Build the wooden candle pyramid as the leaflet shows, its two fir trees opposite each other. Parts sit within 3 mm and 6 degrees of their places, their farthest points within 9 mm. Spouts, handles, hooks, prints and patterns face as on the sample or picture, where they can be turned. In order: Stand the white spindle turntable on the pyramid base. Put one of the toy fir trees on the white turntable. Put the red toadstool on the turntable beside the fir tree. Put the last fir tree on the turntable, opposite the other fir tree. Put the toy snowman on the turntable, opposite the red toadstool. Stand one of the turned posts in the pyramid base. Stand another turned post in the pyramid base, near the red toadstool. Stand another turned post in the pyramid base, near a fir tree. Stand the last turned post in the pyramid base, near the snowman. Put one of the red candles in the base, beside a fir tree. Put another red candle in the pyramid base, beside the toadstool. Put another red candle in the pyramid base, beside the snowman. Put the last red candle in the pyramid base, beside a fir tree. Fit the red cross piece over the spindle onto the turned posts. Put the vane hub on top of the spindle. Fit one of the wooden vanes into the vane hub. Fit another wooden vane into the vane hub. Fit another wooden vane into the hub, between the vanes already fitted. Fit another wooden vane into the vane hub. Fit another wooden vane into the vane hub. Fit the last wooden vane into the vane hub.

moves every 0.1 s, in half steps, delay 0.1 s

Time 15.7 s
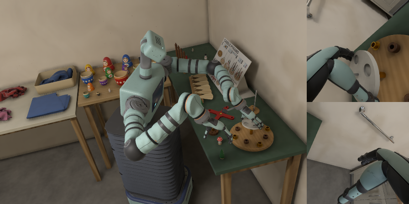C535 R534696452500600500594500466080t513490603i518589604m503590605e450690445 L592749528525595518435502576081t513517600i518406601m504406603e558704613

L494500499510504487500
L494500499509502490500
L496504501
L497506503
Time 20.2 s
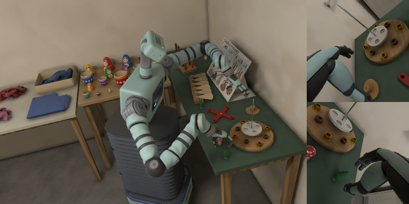C535 R547751497506600497600494496045t513510605i518569605m504569605e465729453 L586728580508600506438501578081t513526594i518396594m503396596e551693667

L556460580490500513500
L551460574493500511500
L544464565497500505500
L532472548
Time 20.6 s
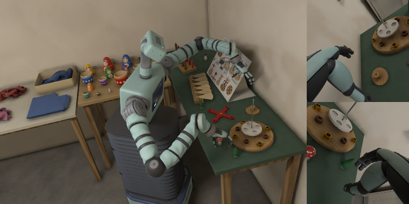C535 R547751497506600497600494496045t513510605i518569605m504569605e465729453 L598720596500600500438500578081t513526594i518396594m503396596e545690676

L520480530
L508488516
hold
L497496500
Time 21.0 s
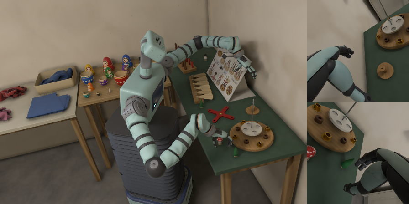C535 R547751497506600497600494496045t513510605i518569605m504569605e465729453 L601718600500600500438500578081t513526594i518396594m503396596e544689677

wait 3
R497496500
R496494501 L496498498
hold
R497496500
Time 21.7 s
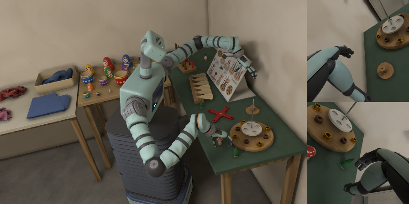C535 R547750497506600497600494496045t513510605i518569605m504569605e465728453 L600718600501600500438500578081t513526594i518396594m503396596e544689677

hold
hold
R508494501
R521492503
R538488505
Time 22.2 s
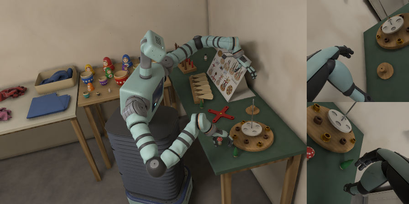C535 R549750497506600497600494496045t513510605i518569605m504569605e468728454 L600718600501600500438500578081t513526594i518396594m503396596e544689677

R552488506
R556492505
R551498505
R535506502
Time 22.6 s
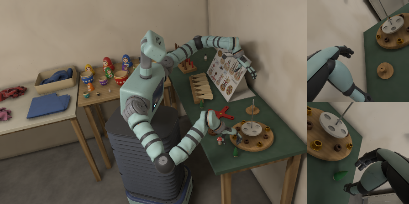C535 R560749498505600497600495496046t513510605i518569605m504569605e475728457 L600718600500600500438500578081t513526594i518396594m503396596e544689677

R518510500
R506506498
hold
hold
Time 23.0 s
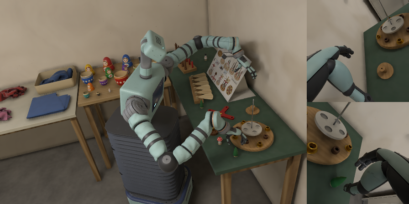C535 R564750498506600497600494496046t513510605i518569605m504569605e479730459 L600718600501600500438500578081t513526594i518396594m503396596e544689677

hold
R498514501t500505500i500494500m500494500
R498534501t500510500i500489500m500489500
R498550501t500504500i500498500m500499500
R498558501i500499500m500499500
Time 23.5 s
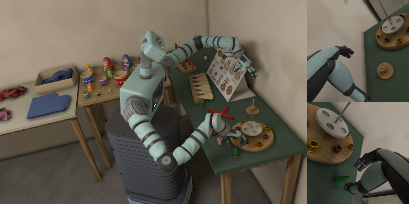C535 R564756498506600497600494496033t513516605i518562605m504562605e477734461 L600718600500600500438500578081t513526594i518396594m503396596e544689677

R497552500t500503500i500496500m500496500
R497538500t500503499i500496499m500497499
R497518500t501507499i500494499m500497499
Rt500503500i500498500m500498500
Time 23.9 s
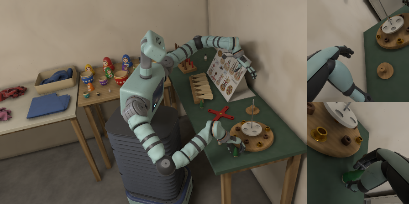C535 R564766498506600497600494496028t513519604i518559605m504560605e475738462 L600718600500600500438500578081t513526594i518396594m503396596e544689677

R498498501t500502500i500498500m500499500
Rt500499501i500500501
Rt500504500i500496500m500496500
Ri500496500
